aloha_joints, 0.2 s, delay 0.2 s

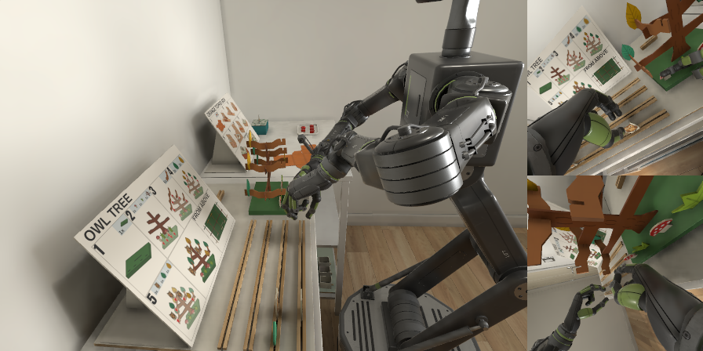R joints 43 41 -82 107 -26 5 -150, 389 59 121, -15 95 28, 68 30 -67, 0, tips 33 78 95, 29 110 122, 5 40 64, -10 37 59, -22 37 55. L joints 92 62 -116 141 30 -76 97, 386 211 104, 6 0 -100, -99 -8 -6, 20, tips 15 -29 124, 24 -64 125, 6 -64 125, -10 -40 66, -22 -39 60. Torso joints 443. Base. Camera 320 880 554, 21 -87 -44, -98 -20 -7
[1.608, 1.075, -2.021, 2.455, 0.516, -1.318, 1.701, 0.21, 0.015, -0.029, 0.124, 0.024, -0.064, 0.125, 0.006, -0.064, 0.125, -0.010, -0.040, 0.066, -0.022, -0.039, 0.060, 0.753, 0.724, -1.433, 1.875, -0.455, 0.089, -2.618, 0.00, 0.033, 0.078, 0.095, 0.029, 0.110, 0.122, 0.005, 0.040, 0.064, -0.010, 0.037, 0.059, -0.022, 0.037, 0.055, 0.443, 0.000, 0.000, 0.000]

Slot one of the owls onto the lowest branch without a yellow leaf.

[1.603, 1.072, -2.035, 2.449, 0.498, -1.311, 1.711, 0.21, 0.015, -0.029, 0.124, 0.024, -0.064, 0.125, 0.006, -0.065, 0.125, -0.010, -0.040, 0.066, -0.021, -0.039, 0.060, 0.751, 0.723, -1.432, 1.875, -0.455, 0.089, -2.619, 0.00, 0.033, 0.078, 0.094, 0.029, 0.109, 0.122, 0.005, 0.040, 0.064, -0.010, 0.037, 0.059, -0.022, 0.037, 0.055, 0.443, 0.000, 0.000, 0.000]
